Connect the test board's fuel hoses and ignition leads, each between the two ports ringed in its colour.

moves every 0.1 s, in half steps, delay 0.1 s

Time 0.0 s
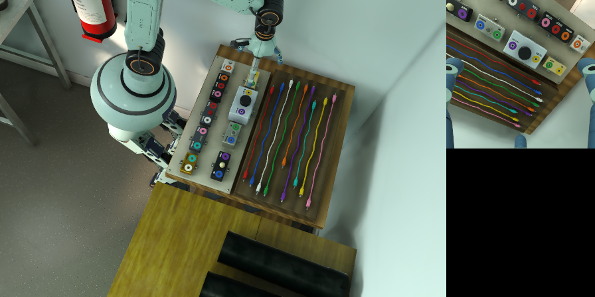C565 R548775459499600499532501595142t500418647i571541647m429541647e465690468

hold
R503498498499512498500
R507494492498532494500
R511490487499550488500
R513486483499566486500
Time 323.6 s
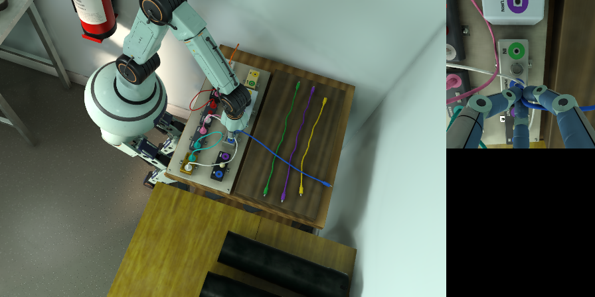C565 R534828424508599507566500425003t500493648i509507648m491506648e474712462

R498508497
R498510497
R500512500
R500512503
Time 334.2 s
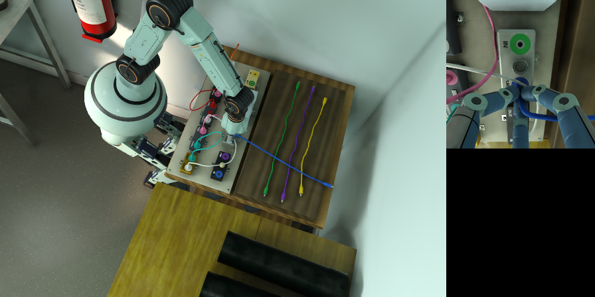C565 R532835422500600500567500425004t500490647i509504646m491505647e479714460

Rt500490499i509507502m491505500
Rm490505500
Rt500498501i503502501m496502501
Rm500500501
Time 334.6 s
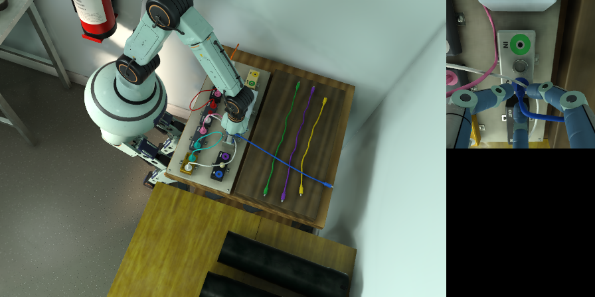C565 R532835422500600500567500425021t500481646i516509647m484509646e479714460

R503504500m502499500
R508508501t500501500i499499500
R518508504
R525506504
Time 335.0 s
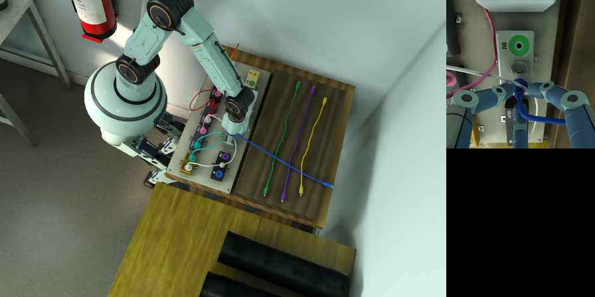C565 R533835422500600500567500425021t500482647i516509647m484509647e480715459

R525502504
R518500504
R510500503
hold
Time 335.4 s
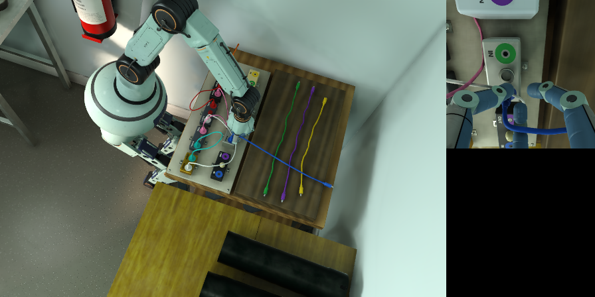C565 R538836423500600500567500426020t500482647i516509647m484509647e483716458

hold
Rt500505500i504503500m503499500
Rt500507500i504502499m505497499
Rt500507499i504502499m506497499
Rt500509498i504502499m506497498
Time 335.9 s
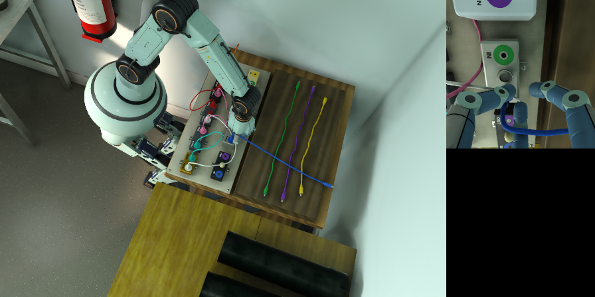C565 R539836423500600500567500425018t500486647i518510647m487508646e483716458

Rt500507498i505503500m506497498
Ri506504501m506496498
Ri506504501m506496498
Ri506504501
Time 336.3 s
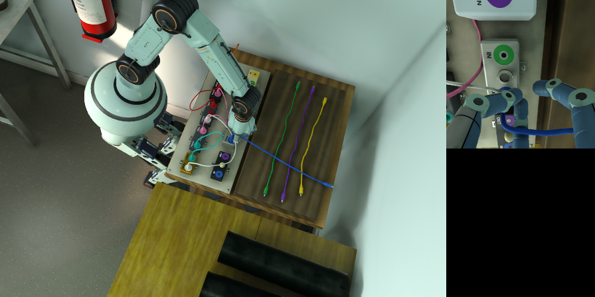C565 R538836423500600500567500425012t500494645i523513646m493505645e483716458

Ri504502500
Rt500502499
hold
hold
R510478493500510500500
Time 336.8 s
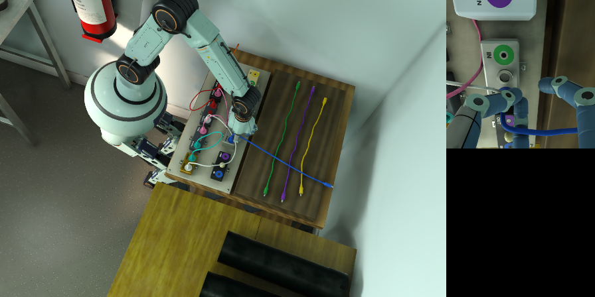C565 R538836423500600500567500425016t500493646i529517647m494504645e483716458

R521454485499522498500
R525446474499540498500
R524448465498554497500
R523450461498560497500
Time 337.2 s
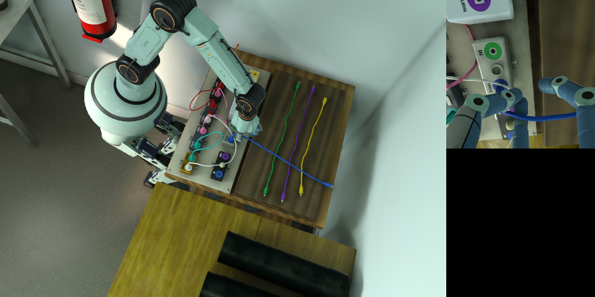C565 R542829420500600500553499415016t500493646i529517647m493504646e482716459

R524452458498562494500
R532452452498562494500
R543450441496562495500m511503496
R562452422492554496500m514502497
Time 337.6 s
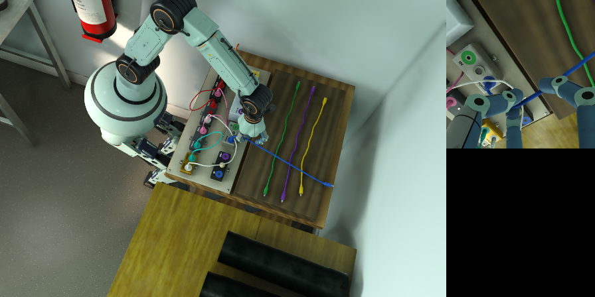C565 R547821412503600498510498400025t500495645i529517647m477497650e482716457

R571476418492540499500m510501496
R582500415490524500500
R584514419490510503500m507501497
R584520421488502504500m507499496
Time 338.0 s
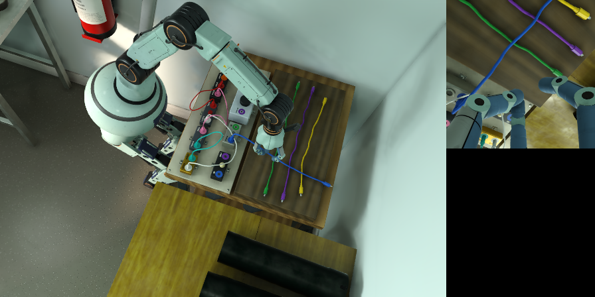C565 R562814395503600491478492403016t500496644i529517647m490502647e493724448

R585520423487500502500
R580520429488498501500
R572520435490498500500m508499496
R557518446489498495500
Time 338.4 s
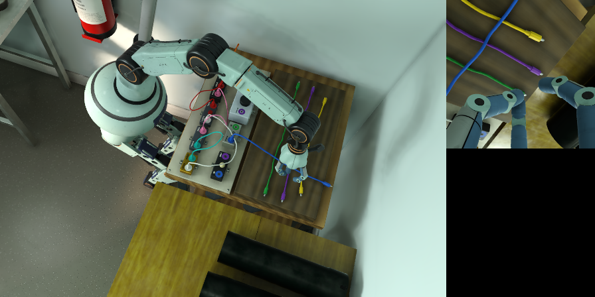C565 R580818378500599483476484404016t500496644i529517647m490503647e509742437

R547516456487498489500
R540514463486498481500
R537514466483496473500
R529512469480496465500
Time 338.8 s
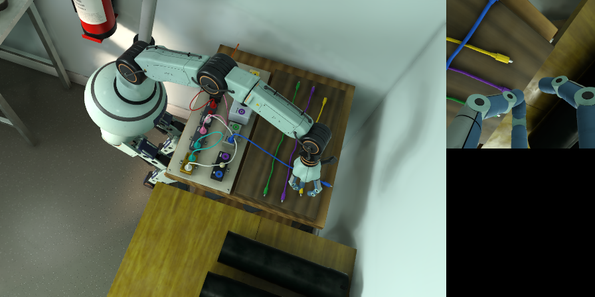C565 R591821367508597475476478406016t500496644i529517647m490503646e515754432

R521510475479496461500
R513508483481496464500
R509508489484496467500
R507506492488496477500
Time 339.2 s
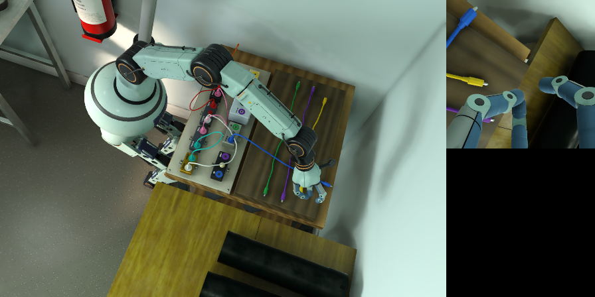C565 R597824361532587463472471408016t500496644i529517647m491503646e510745434

R504502495491498484500
hold
R502500499499500496500
hold
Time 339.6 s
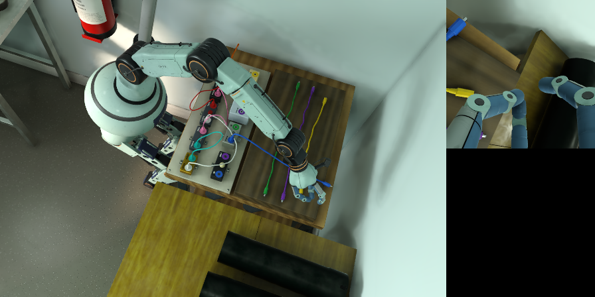C565 R599824360544580458469469410016t500496644i529517647m491503646e507741436

hold
hold
R489476513500492510500t500477502i494497500m486510500
R477454529503482520500t500475502i496498500m484511500
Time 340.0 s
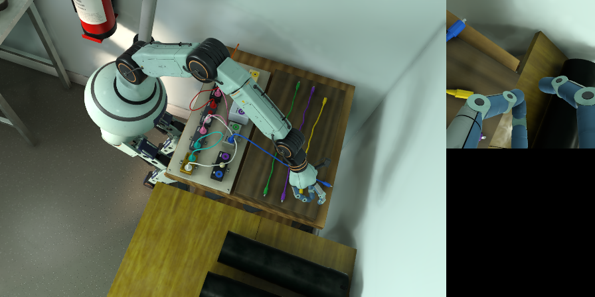C565 R599824360545579458469470410016t500496644i529517647m491503646e507741436

R461444551506474528500
R447450566508468534500
R435466577507464537500
R429484582509464536500m499501500
